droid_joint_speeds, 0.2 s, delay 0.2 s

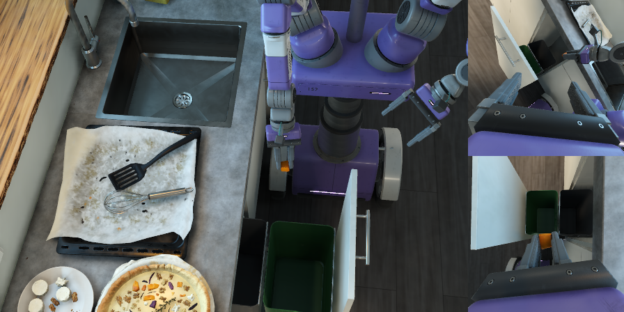R joints -18 28 -27 135 -2 -8 164, 434 -184 731, 45 8 -89, 18 -98 0, 25. L joints -2 3 -10 131 45 38 98, 389 114 898, 33 -66 -68, -65 -68 35, 94. Torso joints 257. Camera 1238 -130 2164, -49 -12 -86, -13 99 -7

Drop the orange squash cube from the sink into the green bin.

[0.48, 0.72, 0.53, -0.48, 0.58, -0.33, -0.55, 0.76, 0.00, 0.00, 0.00, 0.00, 0.00, 0.00, 0.00, 0.00, 0.000]
